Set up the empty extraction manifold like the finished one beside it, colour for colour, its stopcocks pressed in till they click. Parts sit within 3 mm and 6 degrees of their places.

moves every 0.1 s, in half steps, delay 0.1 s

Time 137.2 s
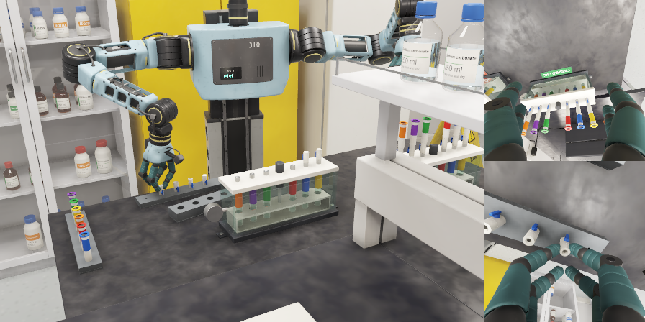C522 R438641559484598508438496422007t518489631i519513631m481506628r481494628e384559589 L625579594505597474598500519112t519566631i519434631m481434631r481566631e622567672

R499490501t501518490i500471483m500479487r500521487
R499472501t501517491i500471484m500480488
R501448501500494500500r500520488
R507424499500488500500t500518491i500471483m500479487r500521487e497478508
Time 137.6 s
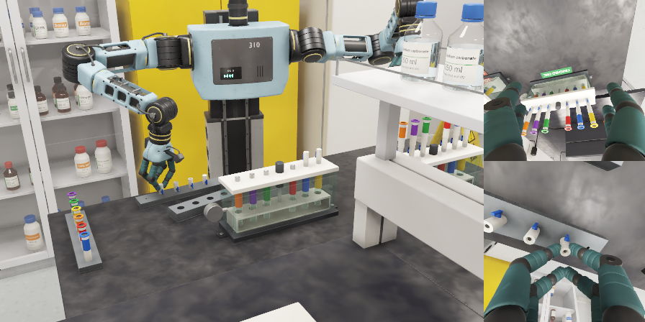C522 R438639559484598508438496422006t519490630i519512631m481505628r481495628e384558590 L625579594505597474598500519112t519566631i519434631m481434631r481566631e622567672

R520412493500472500500
R536410483500452500500
R552420474500434500500
R565434468500424500500
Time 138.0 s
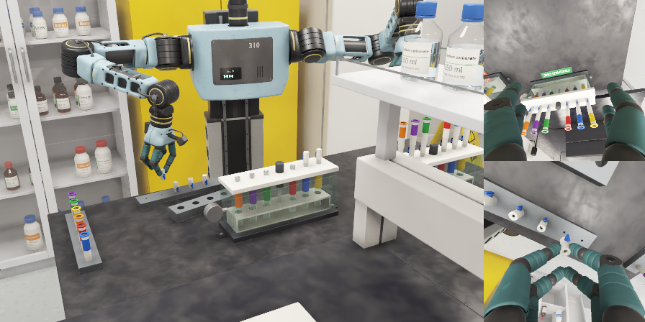C522 R440626558483598505449496414006t519490630i519512631m481505628r481495628e384555590 L625579594505597474598500519112t519566631i519434631m481434631r481566631e622568672

R574448466500420500500
R578458464499420501500
R580468463500420500500e564468442
R581474465500420500500
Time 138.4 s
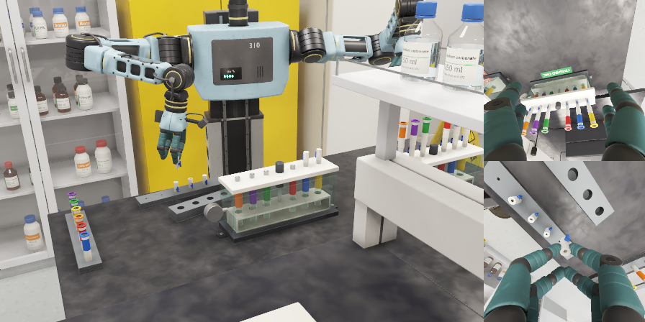C522 R452617552482598497491496401006t519490630i519512631m481505628r481495628e392549581 L625579593505597474598500519112t519566631i519434631m481434631r481566631e622568672

R581478465500420500500
R581482465499420499500
R581482465499420499500
R582484466499420499500
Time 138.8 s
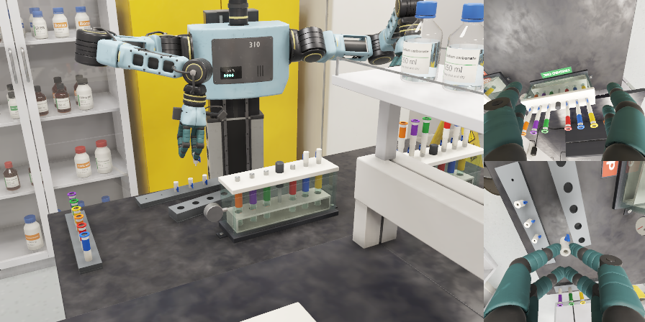C522 R466613545484598490535496407006t519490630i519512631m481505628r481495628e402545573 L625579594505597474598500519112t519566631i519434631m481434631r481566631e622567672

R582482466499420499500e558488469
R582482469500420500500e558488472
R582482469499420499500e558492475
R584482470499420499500e559496476
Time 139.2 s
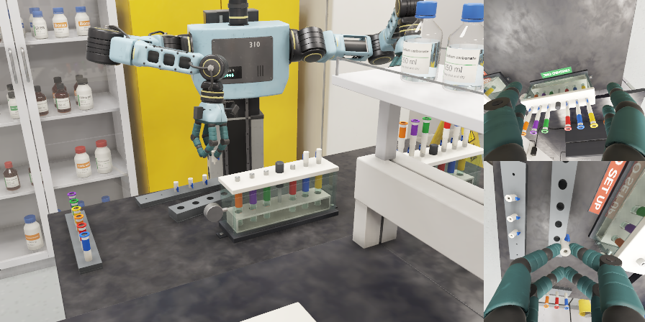C522 R480610539490598484573496432006t519490630i519512631m481505628r481495628e412544568 L625579594505597474598500519112t519566631i519434631m481434631r481566631e622567672

R585484469499420499500t500517492i501470483m500480488e561498478
R586482470499420499500
R588482472499420499500
R588482472499420499500i501471483r500520488
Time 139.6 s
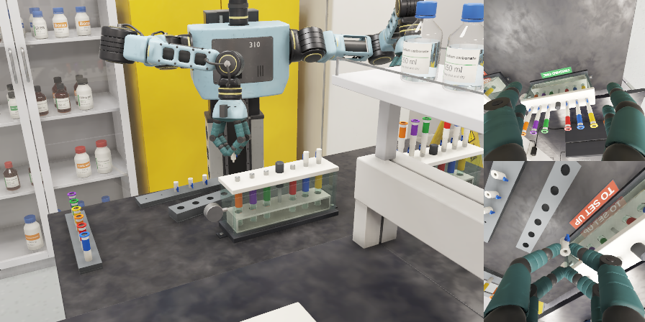C522 R494607534498598482595496470006t519490630i519512631m481505628r481495628e422543564 L625579594505597474598500519112t519566631i519434631m481434631r481566631e622567672

R589482473499420499500i501472484m500480489
R591482475497420500500t499517492i501473485m500481489r500519489
R593482475497420500500t499516492i501473485
R598480474499420499500i501474485m500482489r500518489e588508493
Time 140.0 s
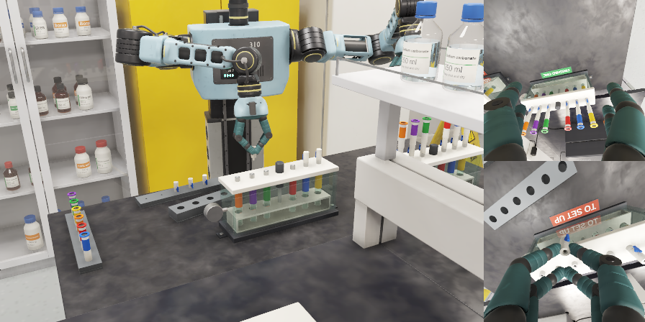C522 R509605530506598483599497515006t519490630i519512631m481505628r481495628e433545561 L625579594505597474598500519112t519566631i519434631m481434631r481566631e622567672

R599480475499422499500t500516493i501474486m500482490r500518490
R597480477499426499500t501515493i501474486
R585488480499436499500i501474486
R563500486499452499500i501475486m500483490r500517490
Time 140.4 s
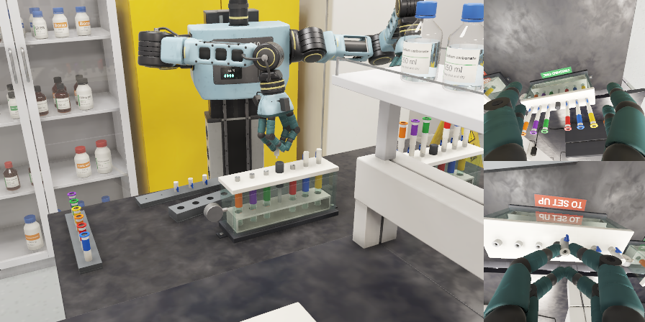C522 R526601525513598488583496556006t518489630i519512631m481505628r481495628e447546561 L625579594505597474598500519112t519566631i519434631m481434631r481566631e622567672

R540508491499470499500i501475487m500484491
Rt500514493i501476487r500516491
Ri502476487
Ri502476487
